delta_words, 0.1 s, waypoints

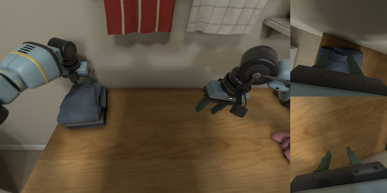R 216 372 309, -21 96 17, -98 -21 -1, 49. L -308 433 529, -2 97 24, 99 0 11, 56. Base. Head 0 45. Camera 521, 0 71 71, 100 0 0

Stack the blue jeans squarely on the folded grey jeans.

R right 0 tipaway 0 close 1 L down 6 away 1 tipaway 0 close 1 B500500500 E500496
